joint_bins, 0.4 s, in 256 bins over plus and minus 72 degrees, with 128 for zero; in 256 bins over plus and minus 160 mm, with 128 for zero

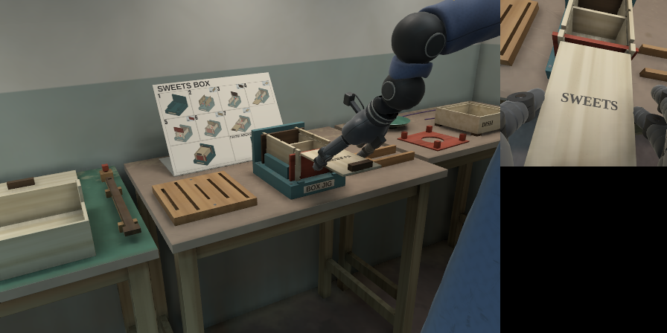R joints 123 48 -118 138 -70 -32 -101, 715 -229 132, 69 0 -72, 8 -99 8, 115, tips 0 -57 179, 15 91 178, -15 70 179. Torso joints 544. Base. Camera -26 364 467, 84 -40 -35, -44 -89 -4

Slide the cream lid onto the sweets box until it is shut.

127 128 128 126 129 128 126 168 128 128 128 128 128 128 128 128 128 128 128 128 128
